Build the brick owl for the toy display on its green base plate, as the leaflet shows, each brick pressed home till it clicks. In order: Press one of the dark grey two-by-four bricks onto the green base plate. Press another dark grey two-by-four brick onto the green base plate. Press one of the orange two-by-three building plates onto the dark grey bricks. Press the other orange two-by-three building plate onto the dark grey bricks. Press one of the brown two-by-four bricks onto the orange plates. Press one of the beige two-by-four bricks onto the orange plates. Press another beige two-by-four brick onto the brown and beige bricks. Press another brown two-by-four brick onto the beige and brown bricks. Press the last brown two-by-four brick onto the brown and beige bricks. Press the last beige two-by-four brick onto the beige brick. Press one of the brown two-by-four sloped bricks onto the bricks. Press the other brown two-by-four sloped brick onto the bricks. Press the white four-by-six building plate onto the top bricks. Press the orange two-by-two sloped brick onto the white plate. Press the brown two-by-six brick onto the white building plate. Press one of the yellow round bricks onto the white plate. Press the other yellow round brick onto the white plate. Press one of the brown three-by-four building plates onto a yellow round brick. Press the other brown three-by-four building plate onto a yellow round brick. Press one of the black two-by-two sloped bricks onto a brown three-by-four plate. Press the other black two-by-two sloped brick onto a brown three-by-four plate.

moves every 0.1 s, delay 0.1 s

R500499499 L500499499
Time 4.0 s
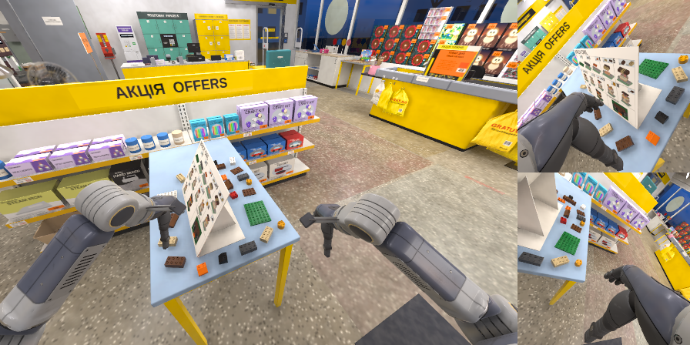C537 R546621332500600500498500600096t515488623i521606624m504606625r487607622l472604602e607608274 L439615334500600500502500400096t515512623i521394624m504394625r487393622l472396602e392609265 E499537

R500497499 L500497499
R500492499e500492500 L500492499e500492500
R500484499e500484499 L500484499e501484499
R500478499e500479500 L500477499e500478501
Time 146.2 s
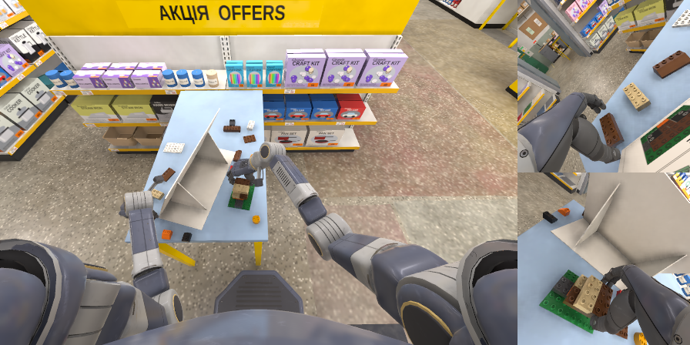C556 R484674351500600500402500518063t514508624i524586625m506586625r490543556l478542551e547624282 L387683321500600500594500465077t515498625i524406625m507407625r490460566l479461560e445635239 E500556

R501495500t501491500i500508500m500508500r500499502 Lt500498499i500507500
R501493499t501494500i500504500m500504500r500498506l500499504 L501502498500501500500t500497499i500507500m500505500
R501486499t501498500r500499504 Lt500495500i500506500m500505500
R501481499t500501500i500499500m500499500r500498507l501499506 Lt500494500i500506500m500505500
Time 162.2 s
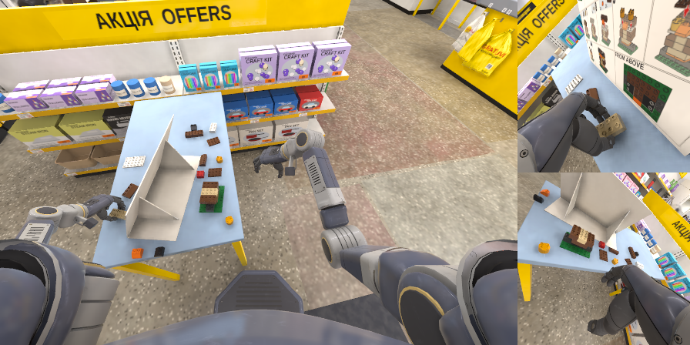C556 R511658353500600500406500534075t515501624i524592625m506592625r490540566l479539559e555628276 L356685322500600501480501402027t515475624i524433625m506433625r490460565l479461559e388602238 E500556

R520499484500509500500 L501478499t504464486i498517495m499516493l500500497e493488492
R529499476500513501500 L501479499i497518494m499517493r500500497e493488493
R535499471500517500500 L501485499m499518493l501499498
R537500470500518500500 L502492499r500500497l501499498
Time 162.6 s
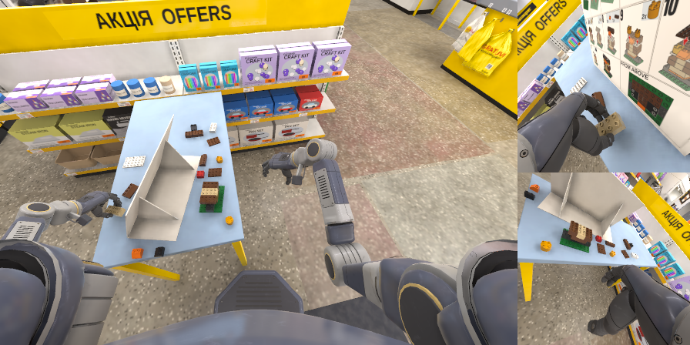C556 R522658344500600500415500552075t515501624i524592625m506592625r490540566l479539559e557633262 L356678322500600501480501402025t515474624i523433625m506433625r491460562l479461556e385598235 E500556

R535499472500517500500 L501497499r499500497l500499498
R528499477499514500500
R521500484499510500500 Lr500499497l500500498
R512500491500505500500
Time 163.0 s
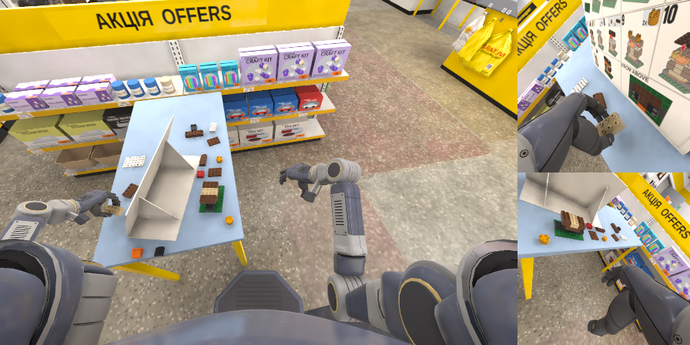C556 R535657334499600500428500569075t515501624i524592625m506592625r490540566l479539559e556635248 L356677322500600501480501402025t515474624i523433625m505434625r490459559l479460553e385598235 E500556

Lr500499498l500499498
hold
hold
Lr500499499l500499499
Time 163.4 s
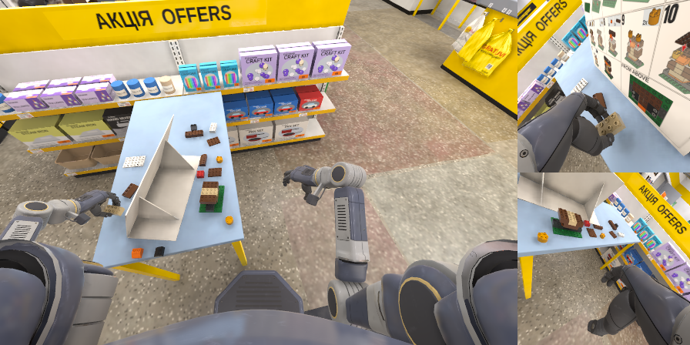C556 R536657333499600500429500570075t515501624i524592625m506592625r490540566l479539559e556635247 L356677322500600501480501402025t515474624i523433625m505434625r490459557l478459552e385598235 E500556

B500498505
B500494514
B500489524
B500485533
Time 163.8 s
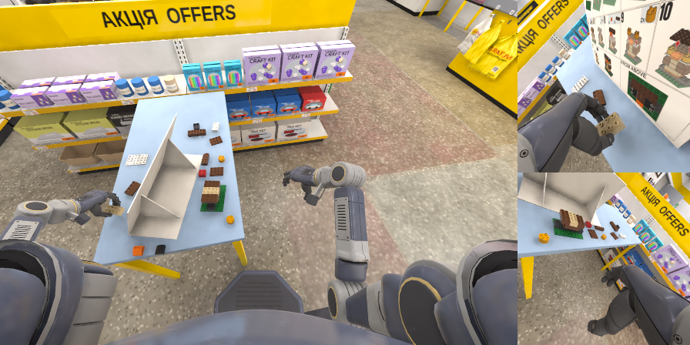C556 R536657333500600500429500570075t515501624i524592625m506592625r490540566l479539559e556635247 L357678322500600500480501402025t515474624i523433625m505434625r490458556l478458551e386598235 E500556

L502498499501501500500 B500481541
B500477549
L501499499500500500500 B500474557
Lt502466486r499499500 B501471563
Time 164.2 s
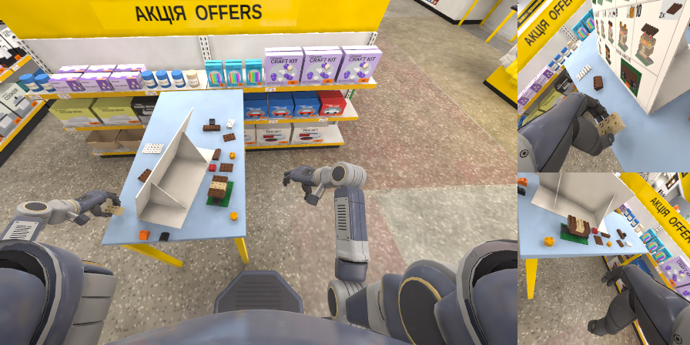C556 R536657334500600500429500570075t515501624i524592625m506592625r490540566l479539559e556635247 L356677322501600501480501402025t515474624i523433625m505434625r490458556l478458551e385598235 E500556

B501469568
B501467573
B501466576
B502463580
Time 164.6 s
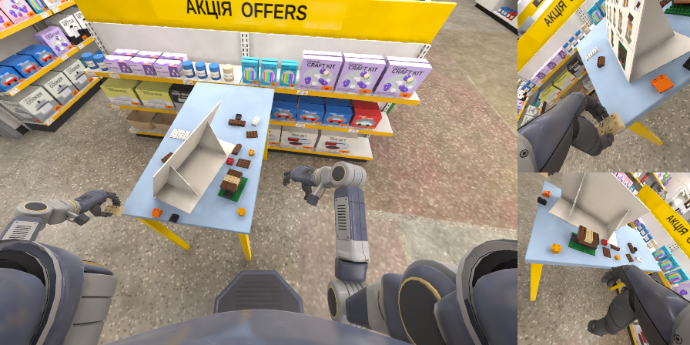C556 R537658332500600500429500570075t515501624i524592625m506592625r490540566l479539559e557635243 L358678320501600500480501402025t515474624i523433625m505433625r490457556l478458551e386598236 E500556

R508499492 B501463579
B501464577
B501466575
B501468573
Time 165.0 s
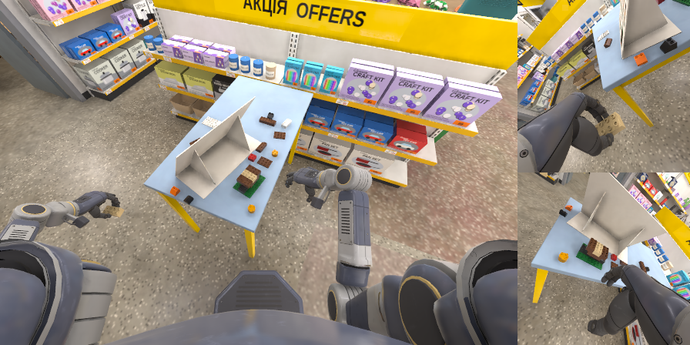C556 R539657331499600501429499570075t515501624i524592625m506592625r490540566l479539559e556635241 L359676319500600501480501402025t514474624i523433625m505433625r490457556l478458551e386598232 E500556

L501503503 B502470569
B502472564
R501500498500500500500 B501475557
R500500499 B499477550
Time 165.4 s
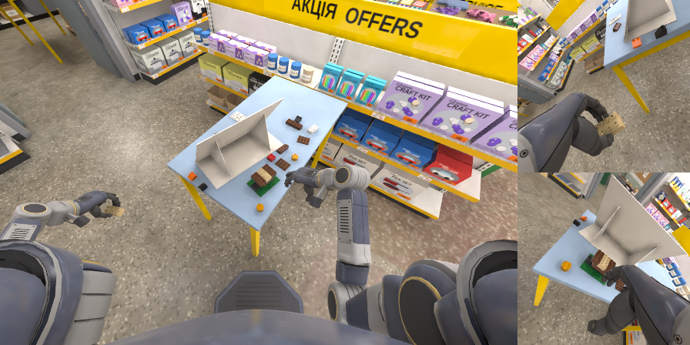C556 R537657332499600500429499570075t515501624i524592625m506592625r490540566l479539559e555635246 L357676321500600501480501402025t514474624i523433625m505433625r490457556l478458551e385598232 E500556

B499480542
L496506506 B500485534
L497503504 B501490525
L499500499 B501494516
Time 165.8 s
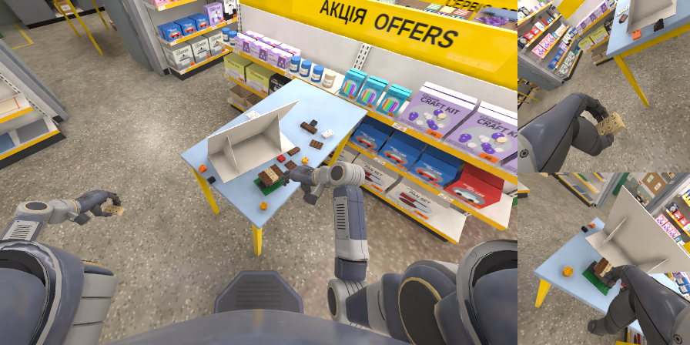C556 R535658334500600500429500570075t515501624i524592625m506592625r490540566l479539559e555635247 L356677322501600501480501402025t514474624i523433625m505433625r490457556l478458551e385598235 E500556

B500496507
B501494507
B504485515
B508473528
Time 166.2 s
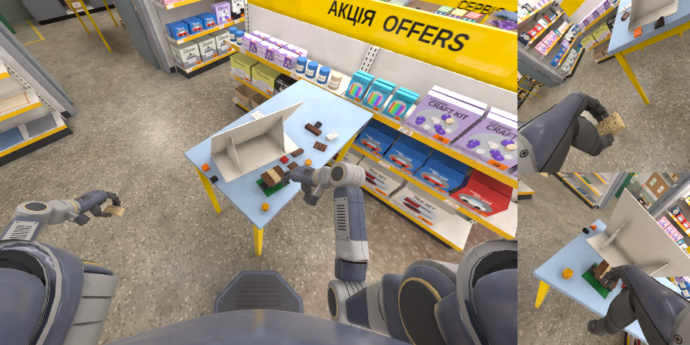C556 R536657333500600500429500570075t515501624i524592625m506592625r490540566l479539559e556635246 L356677321501600501480501402025t514474624i523433625m505433625r490457556l478458551e385598235 E500556

B511462540
B515454550
B520447557
B524443562
